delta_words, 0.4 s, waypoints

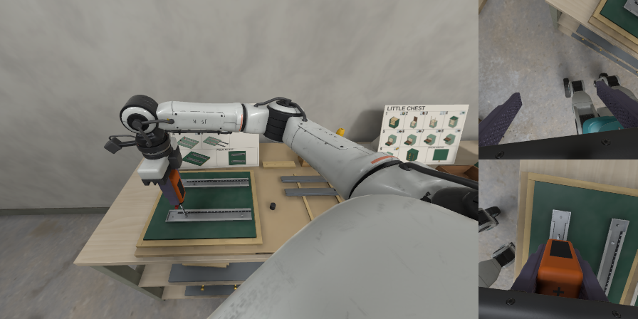R -191 399 297, 0 100 1, -2 -1 100, 42. L -350 213 -31, 0 100 0, 78 0 63, 128. Base. Head -39 41. Camera 1360, 0 66 75, 100 0 0

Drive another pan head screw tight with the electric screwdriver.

R down 13 tipaway 0 close 10 L left 1 down 1 away 1 tipaway 0 B500500500
